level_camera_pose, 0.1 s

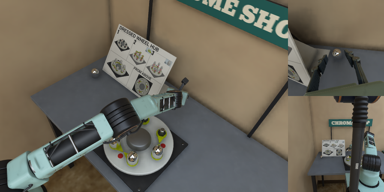R 234 865 819, 25 64 73, 95 0 -32, 68. Base. Camera 951, 4 74 67, 100 -6 0
R559716455525564573595500468068 B500500500

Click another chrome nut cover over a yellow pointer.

R559717457526563573594499467068
